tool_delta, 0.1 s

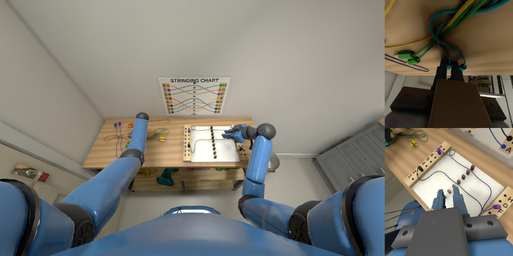R 192 610 419, -57 71 43, 60 0 80, 21. L -375 777 418, -30 82 -49, 85 0 -52, 14. Base. Camera 1597, 0 80 60, 100 0 0

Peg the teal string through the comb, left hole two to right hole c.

R504494503501500499540 L499499498499509499486 B500500500
